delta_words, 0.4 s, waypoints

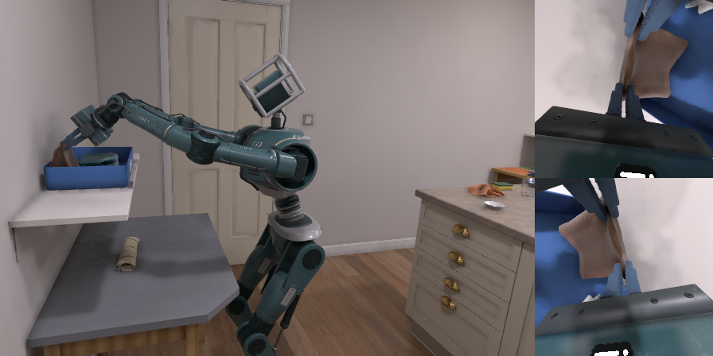R -649 192 1227, -70 57 -44, -55 -81 -17, 8. L -622 196 1141, -81 58 -6, 56 80 18, 8. Base. Camera 1426, 1 24 97, 100 -4 0

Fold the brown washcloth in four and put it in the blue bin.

R left 1 up 1 away 1 tipaway 0 close 2 L right 0 tipaway 0 close 2 B500500500
